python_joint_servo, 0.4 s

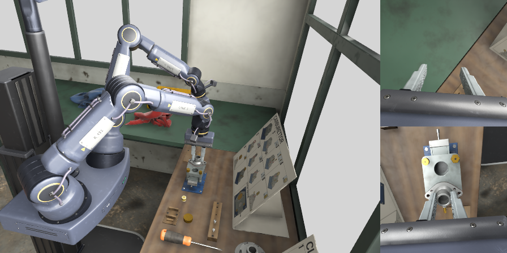R joints -51 64 -13 62 -3 68 -43, 456 179 104, 0 -1 -100, -100 1 0, 25. L joints 55 12 35 104 136 -42 -146, 447 455 159, 32 21 -93, 55 -84 0, 63. Torso joints 455. Base. Camera 564 -691 757, -14 85 -50, 98 20 5
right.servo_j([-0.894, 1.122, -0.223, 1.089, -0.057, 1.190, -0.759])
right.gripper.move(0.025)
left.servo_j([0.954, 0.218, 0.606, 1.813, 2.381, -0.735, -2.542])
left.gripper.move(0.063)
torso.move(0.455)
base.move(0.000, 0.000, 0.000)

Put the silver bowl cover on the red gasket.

right.servo_j([-0.895, 1.122, -0.223, 1.086, -0.056, 1.193, -0.755])
right.gripper.move(0.042)
left.servo_j([0.953, 0.219, 0.605, 1.813, 2.379, -0.734, -2.541])
